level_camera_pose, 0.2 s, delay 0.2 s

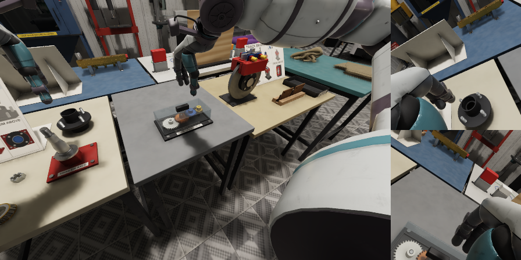R -26 219 462, 0 100 2, -47 -2 88, 60, tips 21 18 153, 30 98 154, 6 98 154. L -431 182 366, 0 100 0, 70 0 -72, 119, tips 22 14 152, 30 -130 154, 6 -130 154. Base. Camera 444, 0 68 73, 100 0 0
R493555366500600502453498588060t500500500i500500500m500500500 L392546342500600500570500428119t500500500i500500500m500500500 B500500500

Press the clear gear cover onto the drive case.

done
